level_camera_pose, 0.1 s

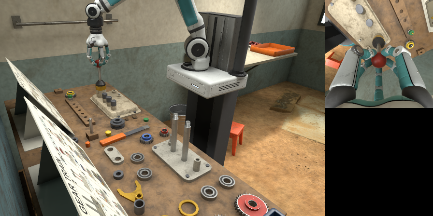R -320 350 1196, -1 100 0, -59 -1 81, 29, tips 0 -22 145, 22 -7 145, 14 18 145, -13 18 145, -21 -7 145. Base. Camera 572, 2 45 89, 100 -4 0
R420588549499600500441499581029t500500500i500500500m500500500r500500500l500500500 B500500500

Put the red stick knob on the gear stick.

R421592549500600500441500581014t500530480i460513467m475466467r524466467l540513467
